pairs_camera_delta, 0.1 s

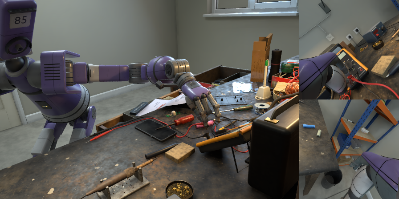R -584 116 700, 9 92 37, -16 38 -91, 96, tips 15 -12 123, 21 106 124, 4 106 125, -13 107 122. L 167 70 743, 32 95 -3, -21 10 97, 0, tips 15 -47 120, 17 -62 127, 7 -44 69, -13 -83 121. Camera 421, -9 -92 -37

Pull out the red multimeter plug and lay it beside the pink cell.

R: position x=+0 y=+0 z=+0 | L: position x=+7 y=+1 z=+14 rotation rx=+0.4 ry=-7.5 rz=-4.5 thumb thumb_x=+6 thumb_y=-28 thumb_z=-19 index index_x=+3 index_y=+33 index_z=-15 middle middle_x=+0 middle_y=+0 middle_z=+0 ring ring_x=+0 ring_y=+0 ring_z=+0
